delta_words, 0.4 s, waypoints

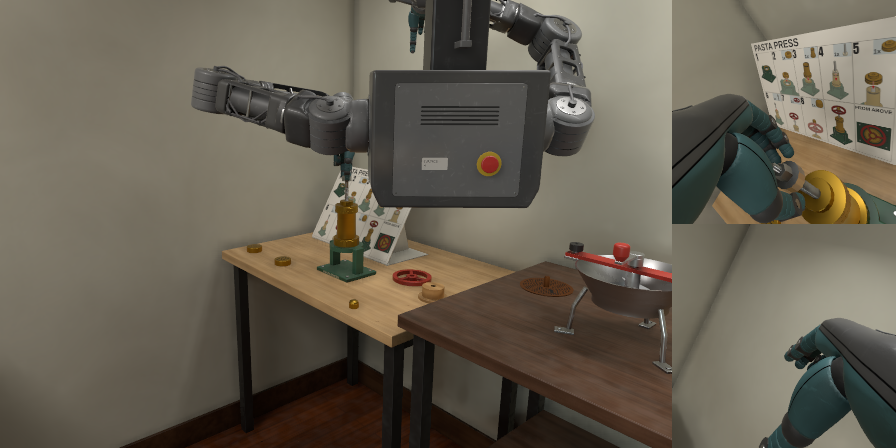R 229 -130 1642, 0 85 52, 20 -51 84, 96, tips 15 -12 123, 21 106 124, 4 106 125, -13 107 122. L 32 260 1582, 0 100 -1, 3 -1 -100, 37, tips 15 -21 124, 24 -73 126, 6 -73 126, -10 -41 65. Base. Camera 564, 0 25 97, 100 0 0

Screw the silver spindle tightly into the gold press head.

R right 0t500500500i500500500r500500500 L right 1 up 1 ccw 49 close 1t500500500i500499500m500500500r500500500 B500500500
